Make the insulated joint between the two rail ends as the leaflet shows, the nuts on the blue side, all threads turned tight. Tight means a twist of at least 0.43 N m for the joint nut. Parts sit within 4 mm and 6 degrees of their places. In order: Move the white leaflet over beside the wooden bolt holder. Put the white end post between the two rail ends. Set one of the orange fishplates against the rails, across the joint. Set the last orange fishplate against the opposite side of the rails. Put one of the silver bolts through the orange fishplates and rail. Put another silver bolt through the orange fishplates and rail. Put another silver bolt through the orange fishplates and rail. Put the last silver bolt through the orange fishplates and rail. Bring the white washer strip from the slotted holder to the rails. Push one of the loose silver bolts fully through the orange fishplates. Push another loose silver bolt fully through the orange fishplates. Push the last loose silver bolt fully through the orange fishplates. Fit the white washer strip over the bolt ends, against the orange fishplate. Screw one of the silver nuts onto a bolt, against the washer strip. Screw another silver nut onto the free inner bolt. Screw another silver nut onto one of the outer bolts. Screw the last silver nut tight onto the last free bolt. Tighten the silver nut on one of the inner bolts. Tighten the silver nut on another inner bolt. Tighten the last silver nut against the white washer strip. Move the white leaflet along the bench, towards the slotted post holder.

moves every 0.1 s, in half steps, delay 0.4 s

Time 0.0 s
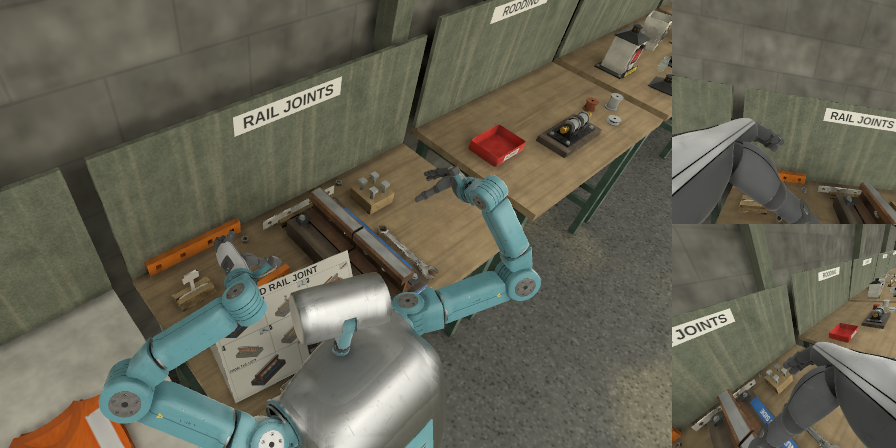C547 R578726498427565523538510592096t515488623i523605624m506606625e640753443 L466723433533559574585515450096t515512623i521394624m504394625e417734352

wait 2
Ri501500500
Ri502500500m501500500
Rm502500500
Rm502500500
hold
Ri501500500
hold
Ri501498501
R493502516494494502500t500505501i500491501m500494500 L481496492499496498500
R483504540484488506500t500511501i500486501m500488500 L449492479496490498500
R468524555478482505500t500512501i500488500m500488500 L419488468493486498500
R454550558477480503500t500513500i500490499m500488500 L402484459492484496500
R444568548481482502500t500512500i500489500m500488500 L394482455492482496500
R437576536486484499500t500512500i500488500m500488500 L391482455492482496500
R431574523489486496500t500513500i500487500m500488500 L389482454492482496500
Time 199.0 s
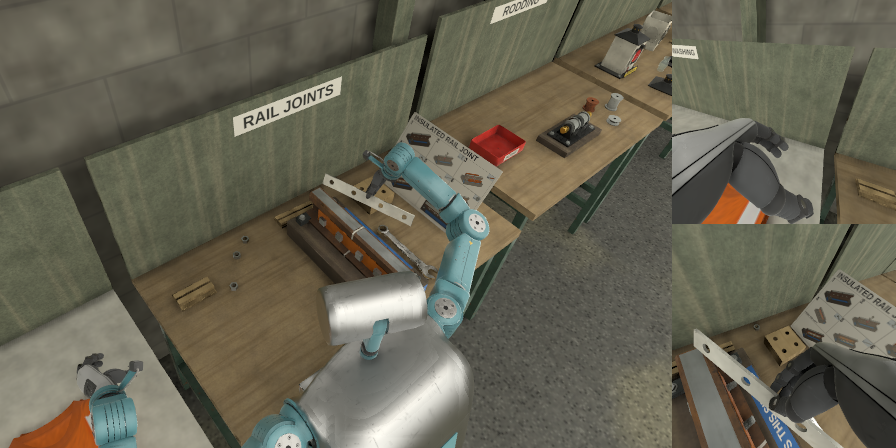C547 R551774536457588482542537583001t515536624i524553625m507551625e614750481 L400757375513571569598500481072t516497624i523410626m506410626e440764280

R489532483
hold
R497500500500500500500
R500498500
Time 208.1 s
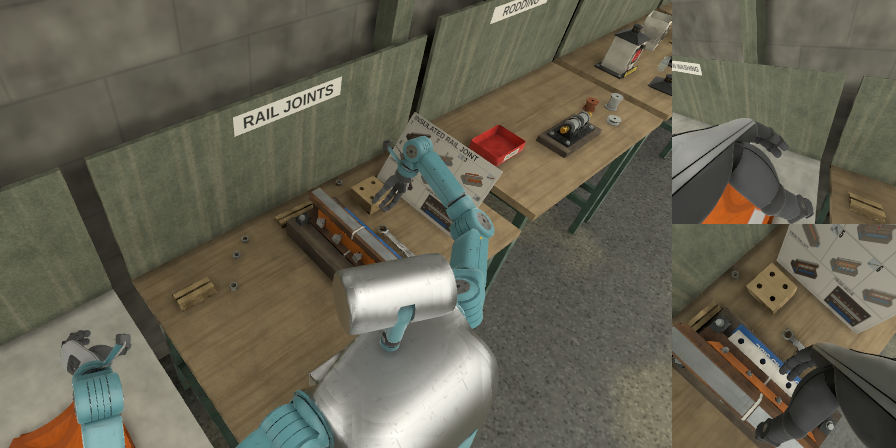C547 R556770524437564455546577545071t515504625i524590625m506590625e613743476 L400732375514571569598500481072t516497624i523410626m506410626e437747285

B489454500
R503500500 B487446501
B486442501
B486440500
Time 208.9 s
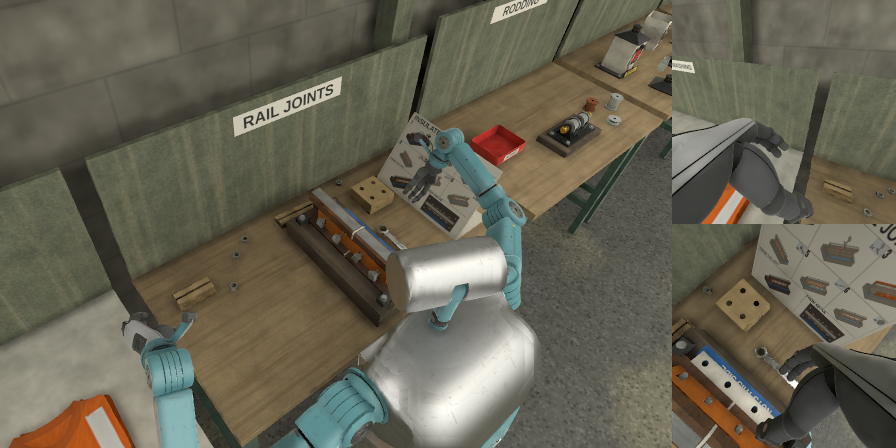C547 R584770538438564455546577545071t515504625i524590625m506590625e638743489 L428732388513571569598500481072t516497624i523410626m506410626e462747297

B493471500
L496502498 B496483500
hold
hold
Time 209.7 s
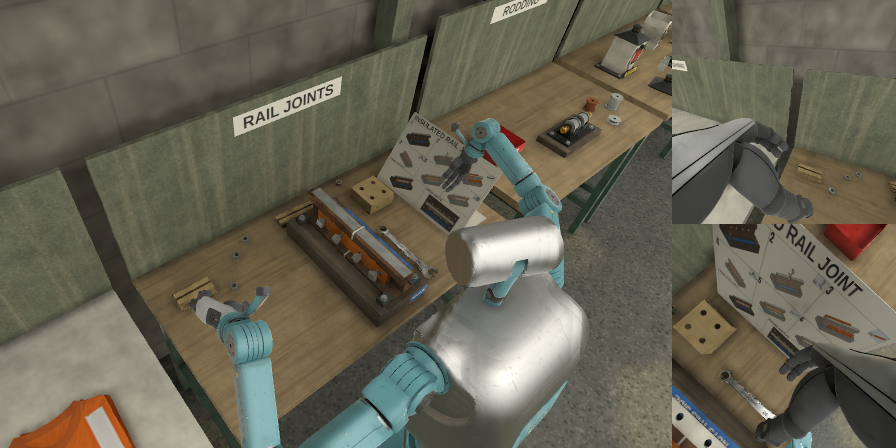C547 R612770552438564455545577545071t515504625i524590625m506590625e669743504 L456732402513571569598500482072t516497624i523410626m506410626e493747312

hold
R489502496504492502500 L502534496506502495500
R478506492508484501500 L503572495514504489500
R467510485514480501500 L501602494520506484500
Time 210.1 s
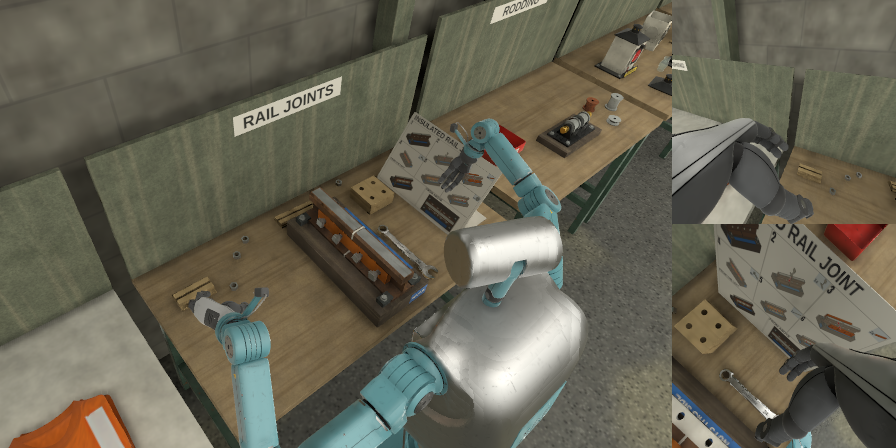C547 R612770552438564455545577545071t515504625i524590625m506590625e669743504 L456732402513571569598500481072t516497624i523410626m506410626e493747312

R460514483517476502500 L497616497523508481500
R459516482517472502500 L495622507526510481500
R455518480518470503500 L494620521526512481500
R451520478519470505500 L495614541524514483500
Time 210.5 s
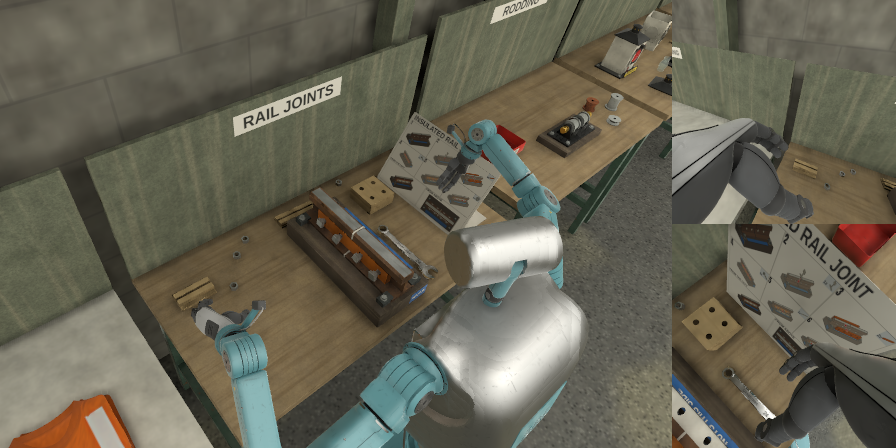C547 R609771550441565453541575552071t515504625i524590625m506590625e668744504 L456741401518565574598496479072t516497624i523410626m506410626e496756312

R451520478519470505500 L497604559523514484500
R454520478518470503500 L502588578520514489500
R454520478520470502500 L509574593515516493500
R454518478521470503500 L517560603512516495500
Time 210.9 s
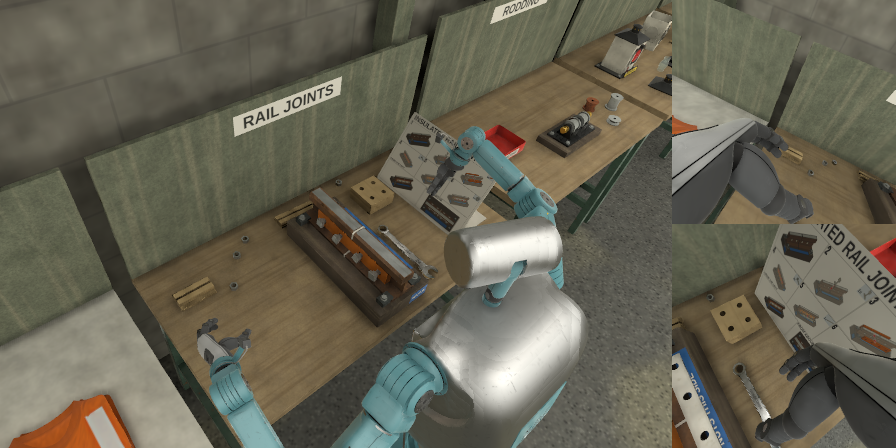C547 R600775546450571451528567569071t515504625i524590625m506590625e667746504 L456766404533547582594486470072t516497624i523410626m506410626e509777315

R455518477519472505500 L522550606510516497500
R455520477519472505500 L528540609508514501500
R454520476521472506500 L530534610505514503500
R456520474521472506500 L535530609504514505500
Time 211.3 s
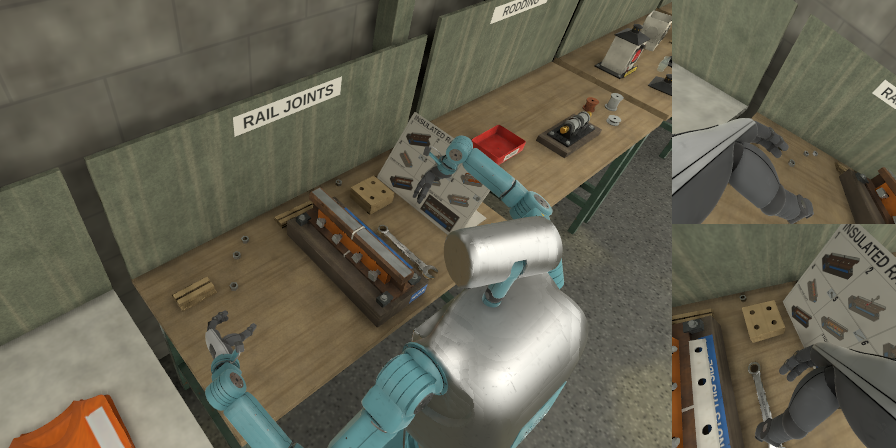C547 R590779542460577451510556582071t515504625i524590625m506590625e665749504 L458784422546532583589484457072t516497624i523410626m506410626e512787327

R456518474521472503500 L538528609504514505500
R456518474522472505500 L542526611505514506500
R457518476522472505500 L545524608504514507500
R457520476521472506500 L548522606501512507500
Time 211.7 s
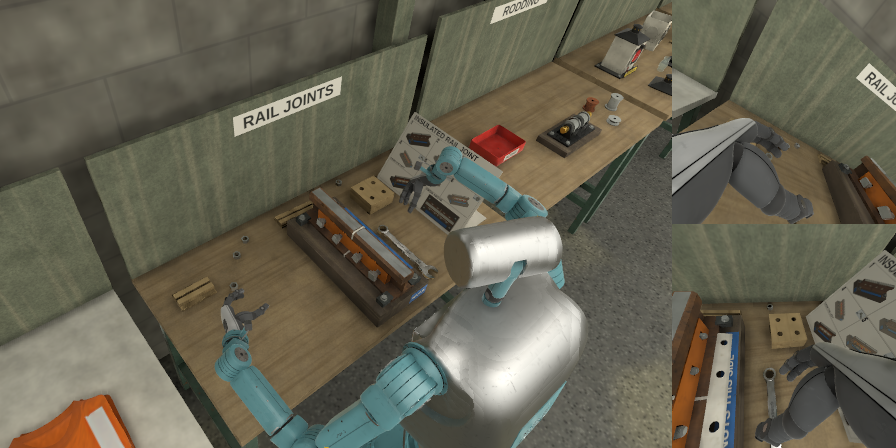C547 R581784537467583456490543590071t515504625i524590625m506590625e663753503 L465792445555528578583487446072t516497624i523410626m506410626e510792343

R456518474521472506500 L551518606501512507500
R457520473522472505500e490510498 L555518605501512507500
R459520472524472507500 L558516602501512507500
R460520473522474508500 L562514601501510507500e502476571
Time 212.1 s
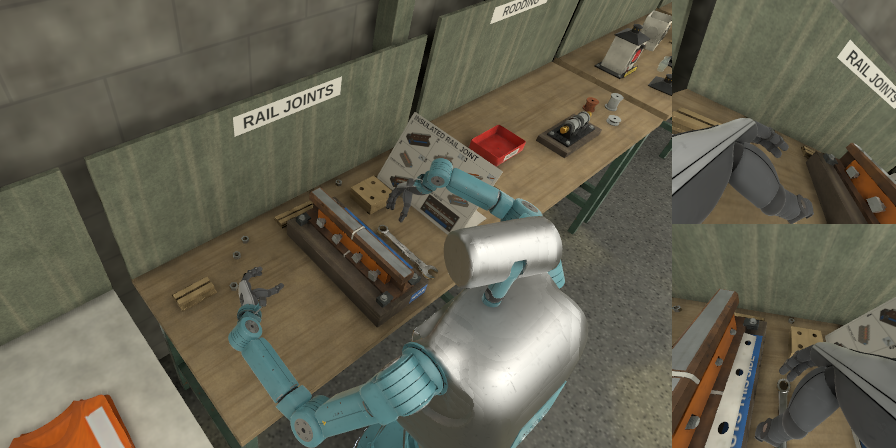C547 R571788532473589463469528591071t515504625i524590625m506590625e660756503 L474798468562528573577492437072t516497624i523410626m506410626e510793361

R461524475519474508500 L566514599501508507500e496470565
R465522477518478506500 L568512592501506507500e511472566
R472522479515482506500 L568508586499506506500e526476569
R480520485511488504500 L561506569e527482558
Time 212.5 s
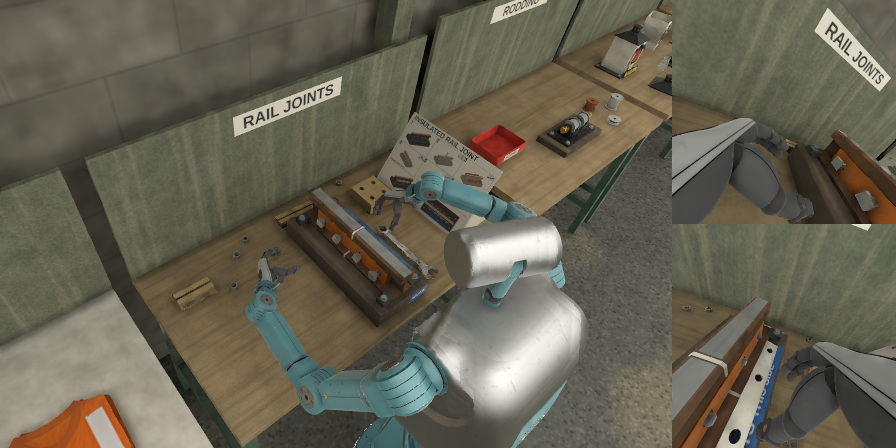C547 R562792527475593473450511586071t515504625i524590625m506590625e657759502 L487801490568531567571496430072t516497624i523410626m506410626e512791379

R488518492505494503500 L548504549
R493510495 L526500525
hold
hold
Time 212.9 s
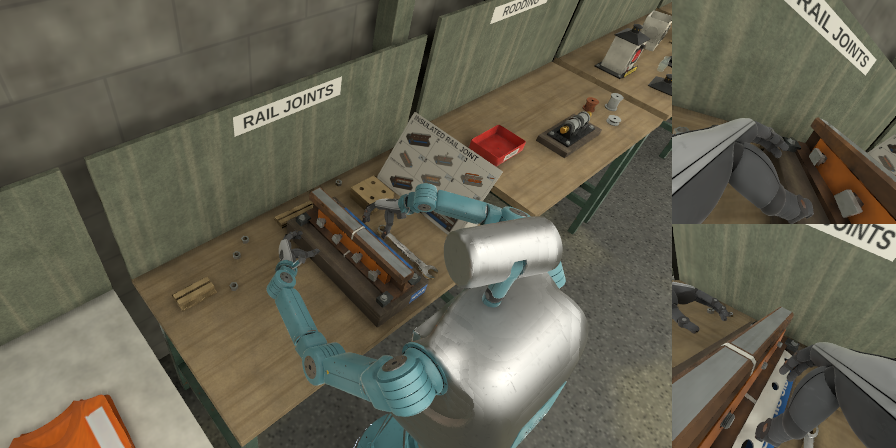C547 R555797523475595481437499578071t515504625i524590625m506590625e655763501 L502804509570534563567500426072t516497624i523410626m506410626e515785394

hold
hold
R500512500t500502500i500496500m500497500
R499526498503500500500t500507500i500494500m500495500
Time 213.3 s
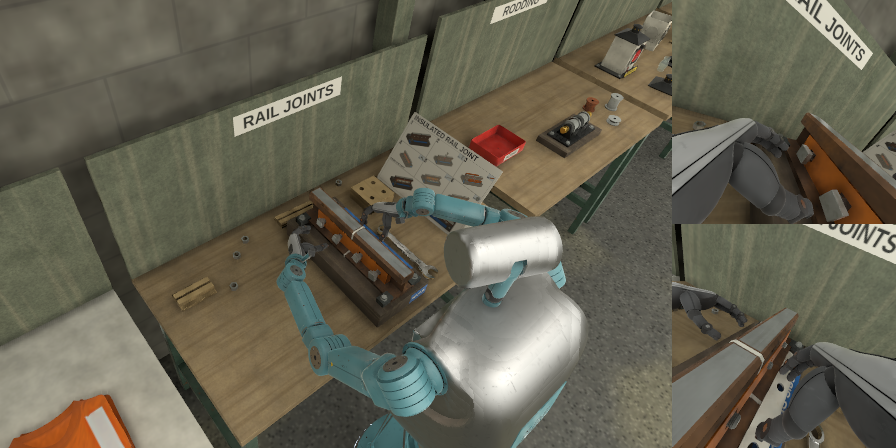C547 R554799522474595482436497577071t515504625i524590625m506590625e654764500 L507804514569534563568500426072t516497624i523410626m506410626e518783399

R497532497t500509500i500494500
R497528497t500504500i500494500m500495500
R499522498t500503500m500495500
R499514498t500499500i500499500m500499500
R499512498t500504500i499498500m500499500
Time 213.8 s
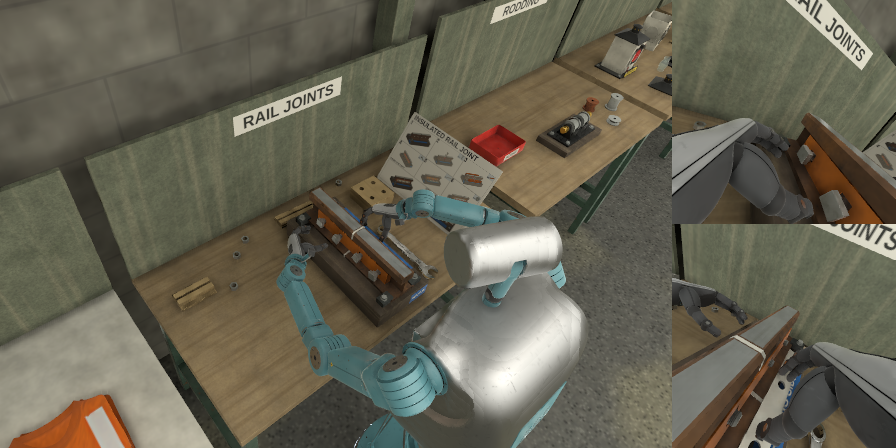C547 R554802522474595483436497577067t515506625i524586625m506588625e654765500 L506804513569534563568500426072t516497624i523410626m506410626e518783399

R499510498t500501500i500499500m500498500
R499506498m500499500
Rt500505499i500497500m500496499
Rt500506499
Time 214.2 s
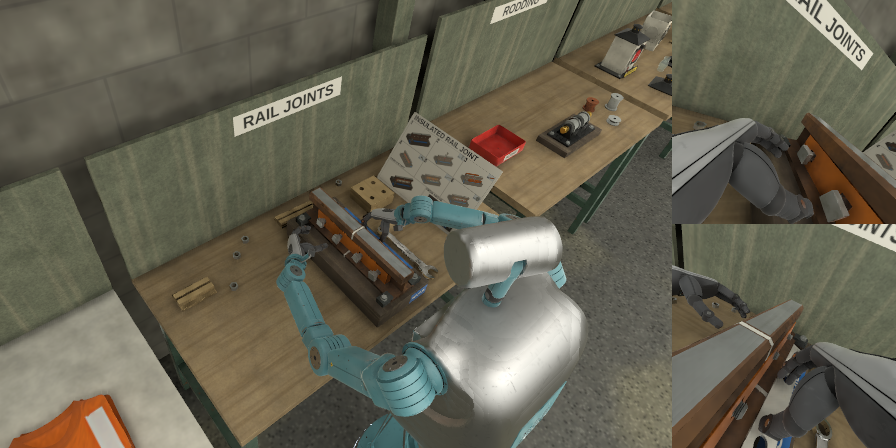C547 R554806521474595483436496577056t515511625i524581625m506583625e654767499 L506804513569534563568500426072t516497624i523410626m506410626e518783399

Rt500501500i500501500m500499500
R500502500t500498500i500502500
hold
Rt500497500
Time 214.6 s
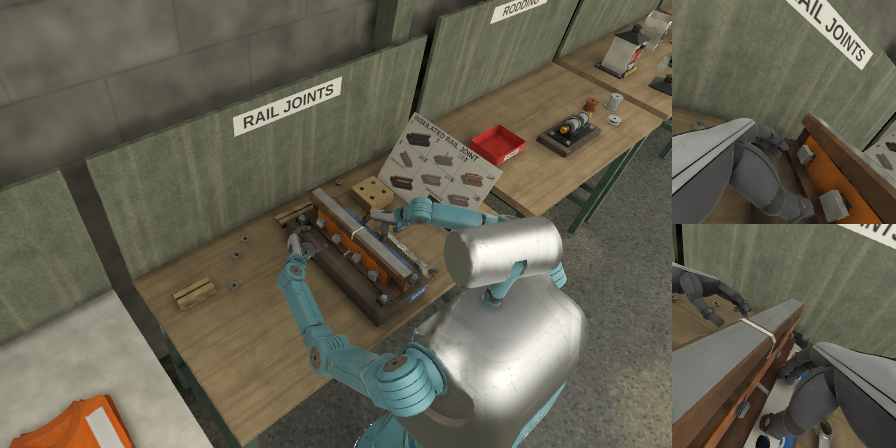C547 R554808521474595483436496577053t515513625i524580625m506581625e654768498 L506804513569534563568500426072t516497624i523410626m506410626e518783399

R501504502t500497500
R504504505
R505504503t499497500
R505506503t499497501
R505508503
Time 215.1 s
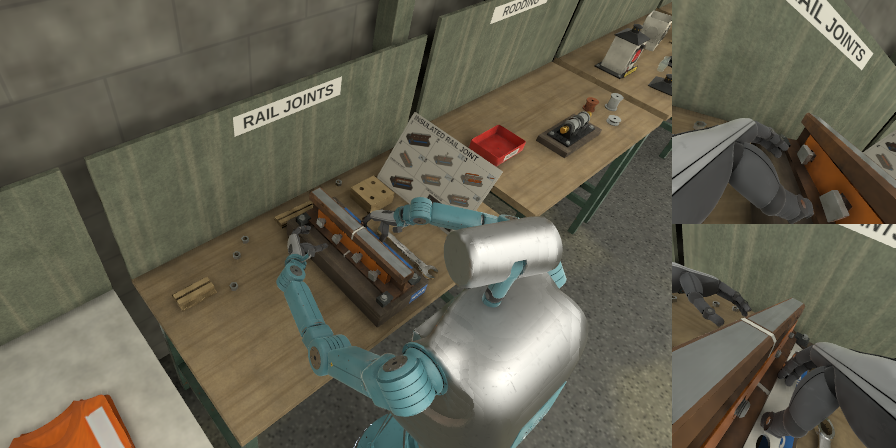C547 R553808521474595483436496577051t515515624i524580625m506580625e654768498 L506804513569534563568500426072t516497624i523410626m506410626e518783399

R507512505t498498501
R507514505
R508514506
R512514508t497500500
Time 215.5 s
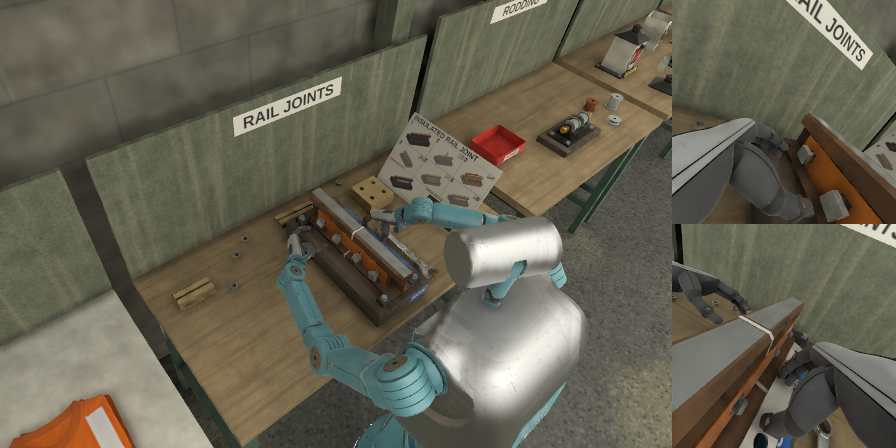C547 R554808522474595483436496577052t516513624i524580625m506580625e655768498 L506804513569534563568500426072t516497624i523410626m506410626e518783399

R515512511
R515510511
R513508513t496501499
R512504511t498500499
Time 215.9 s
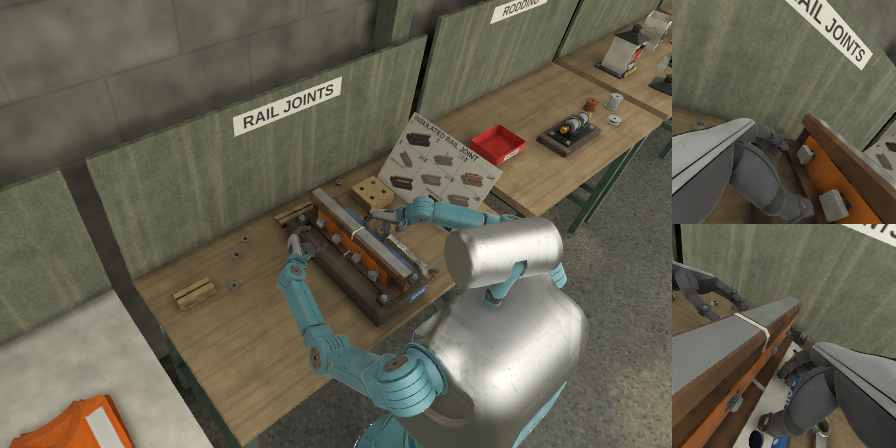C547 R555808523474595483436496577054t517511625i524580625m506580625e656768498 L507804513569534563568500426072t516497624i523410626m506410626e518783399

R509504508t499505499i500498500m500498500
Rt499501500i500500501m501500500
R503504503i500501500m500501500
Rt499500500i500501500
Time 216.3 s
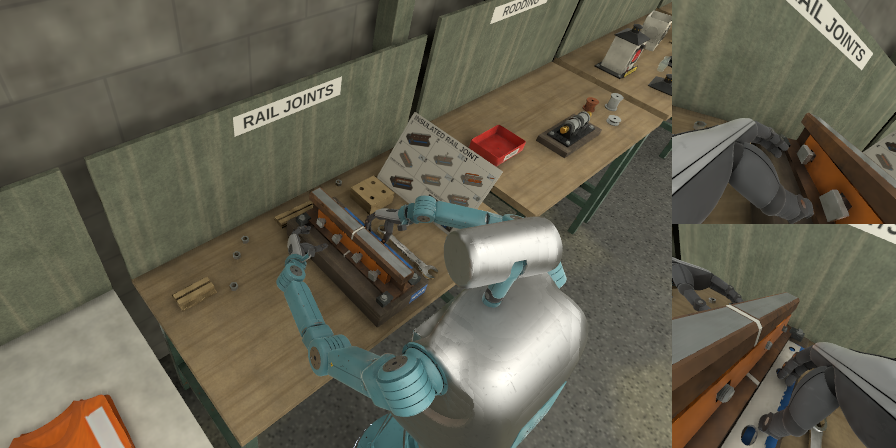C547 R558809525474595483436497577053t516512625i524580625m506580625e658767498 L506804513569534563568500426072t516497624i523410626m506410626e518783399

hold
R500498500t498494500i500505500m500505500
R499490498t498487500i500511500m500511500
R496486498498498504500t499481500i500516500m500515500
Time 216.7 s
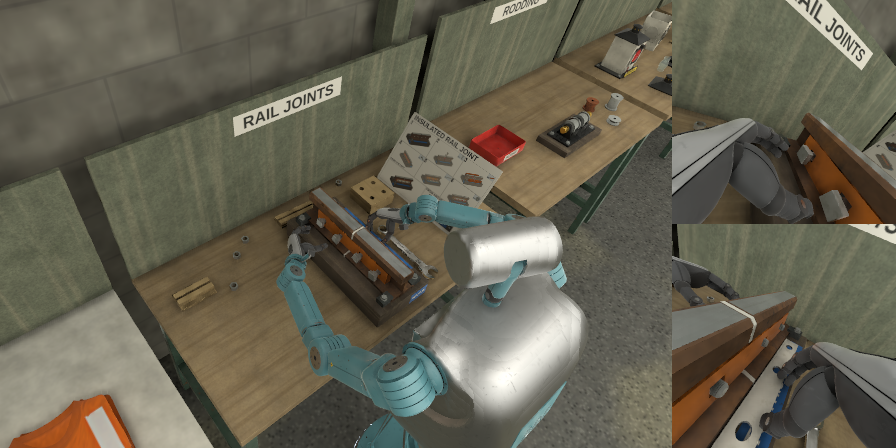C547 R559809526474595483436496577052t516513624i524580626m506580625e659767498 L506804513569534563568500426072t516497624i523410626m506410626e518783399

R493492495495494507500t500487500i500512500
R489498493495492507500t501494500
R488500492495494507500t501500500
R488500492495494507500
R490502490495492507500
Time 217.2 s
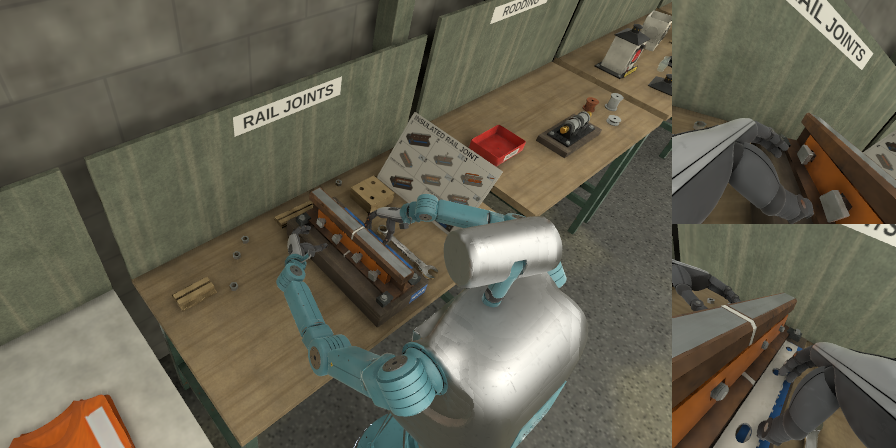C547 R559808525474595482436496576073t514502625i524591626m506590625e659766498 L506804513569534563568500426072t516497624i523410626m506410626e518783399

R492502494495494507500
hold
hold
hold
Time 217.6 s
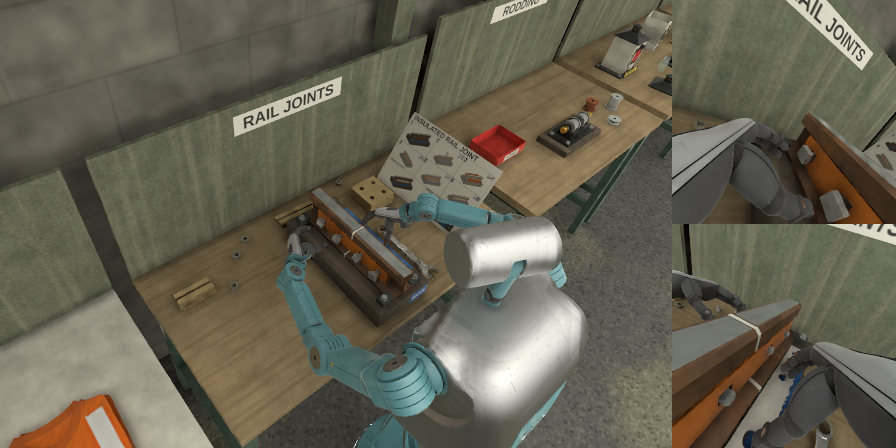C547 R556808523470593478432496573085t515497624i524597626m506596625e658767498 L506804513569534563568500426072t516497624i523410626m506410626e518783399

hold
R500500500
R499500498
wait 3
R500506500499500498500
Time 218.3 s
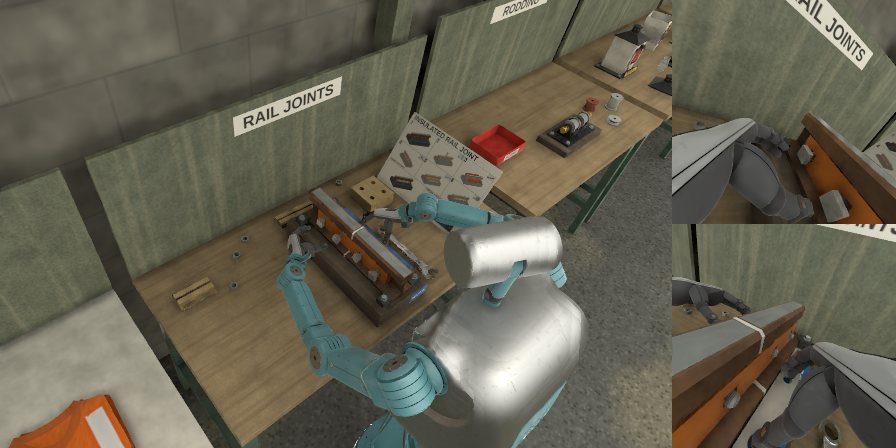C547 R555808523468591475430495572085t515497624i524597626m506596625e658767498 L506804513569534563568500426072t516497624i523410626m506410626e518783399

R497510500497500497500
R497510500
R500510500
hold
R500504500
